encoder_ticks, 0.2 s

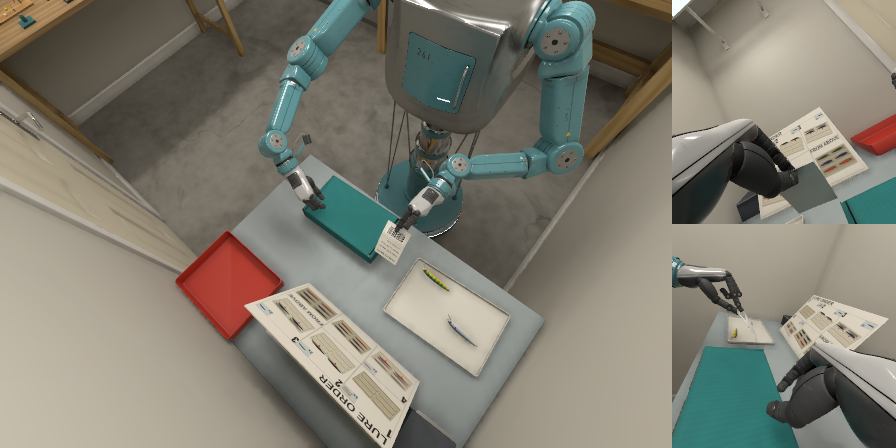R joints 64 21 -65 47 109 -56 -39, 572 -80 125, -24 37 -90, 64 76 14, 8, tips 16 30 124, 15 63 125, 7 44 74. L joints 13 33 -41 113 137 46 -94, 523 167 167, 73 -15 -67, -69 -14 -71, 0, tips 15 -38 124, 17 -48 125, 6 -45 63. Torso joints 407. Base. Camera 847 320 1005, -25 -33 -91, -63 77 -11
2780,2282,1309,2584,3289,1408,1603,8,16,30,124,15,63,125,7,44,74,2195,2419,1587,3339,3605,2574,976,0,15,-38,124,17,-48,125,6,-45,63,407,0,0,2048

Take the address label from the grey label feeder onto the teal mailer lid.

2778,2282,1310,2584,3288,1412,1603,8,15,30,124,15,63,125,6,44,74,2218,2318,1530,3313,3552,2620,945,0,18,-49,120,19,-44,123,6,-44,63,407,0,0,2048
